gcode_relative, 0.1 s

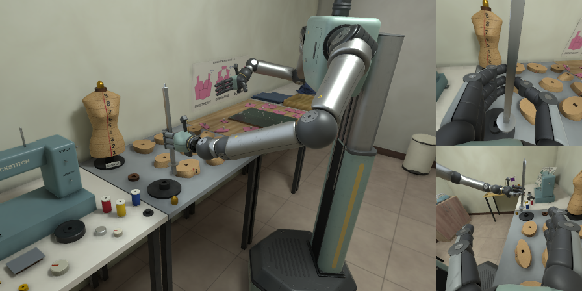R 432 -236 335, 31 94 -16, 94 -33 -12, 126, tips 0 -75 145, 23 74 147, 0 74 147, -23 74 147. L 660 162 237, 67 -73 -15, -74 -67 0, 9, tips 0 15 144, 23 -11 147, 0 -11 146, -23 -11 146. Base. Camera 452 1197 674, 2 -91 -41, -100 -4 5

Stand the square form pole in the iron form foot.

T2 G91 G1 X6.3 Y6.8 Z-3.0 A-1.4 B-1.6 C1.9 S0.0
